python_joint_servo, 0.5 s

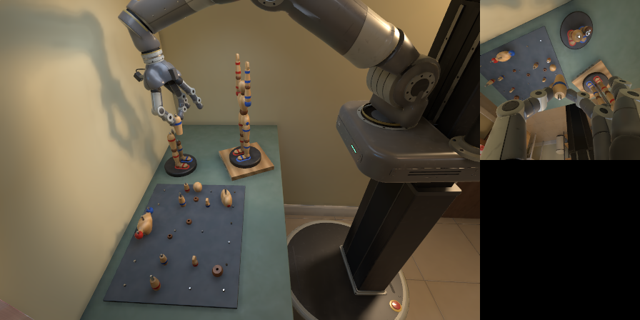R joints -11 51 -42 70 3 97 56, 675 -115 305, -16 7 -98, -43 -90 1, 20, tips 0 -24 175, 30 97 176, 0 20 178, -30 95 176. Torso joints 821. Base. Camera 432 596 692, 4 -77 -63, -100 -2 -4
arm.servo_j([-0.199, 0.894, -0.728, 1.222, 0.048, 1.694, 0.985])
arm.gripper.move(0.020)
arm.move_thumb(0.000, -0.024, 0.175)
arm.move_index(0.030, 0.097, 0.176)
arm.move_middle(0.000, 0.020, 0.178)
arm.move_ring(-0.030, 0.095, 0.176)
torso.move(0.821)
base.move(0.000, 0.000, 0.000)

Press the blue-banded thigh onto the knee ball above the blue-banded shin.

arm.servo_j([-0.004, 1.059, -0.822, 0.944, 0.180, 1.863, 1.402])
arm.gripper.move(0.005)
arm.move_thumb(0.000, -0.002, 0.166)
arm.move_middle(0.000, -0.014, 0.161)
